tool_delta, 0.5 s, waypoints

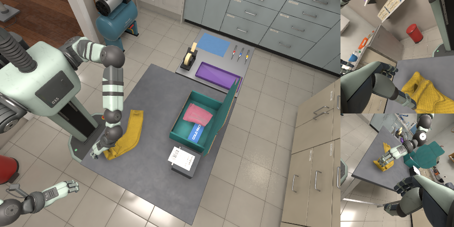R -371 775 32, 0 100 1, 82 -1 57, 40, tips 13 13 104, 17 66 105, 3 65 105, -10 66 102. L -280 856 218, 4 100 2, 90 -5 44, 78, tips 13 6 105, 18 -85 106, 3 -85 105, -11 -85 102. Base. Camera 929, 5 89 44, 100 -5 0

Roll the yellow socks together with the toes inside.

R501501499500500500501t500500500i500500500m500500500r500500500 L504503508501499496502t500503499i500496499m500496500r500496500 B500500500
